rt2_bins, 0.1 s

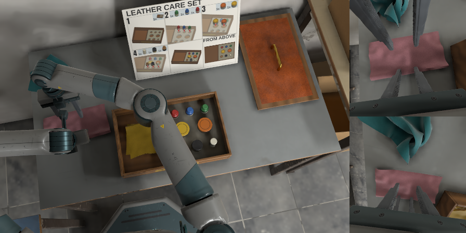R 579 181 53, -23 -2 -97, 9 -100 0, 55. L 497 175 16, 26 3 -97, 8 -100 0, 40. Base. Camera 145 -124 1264, 29 -6 -95, -17 -99 1

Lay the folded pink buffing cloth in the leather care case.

0 128 128 128 128 128 128 146 128 128 128 127 128 128 175 128 128 128
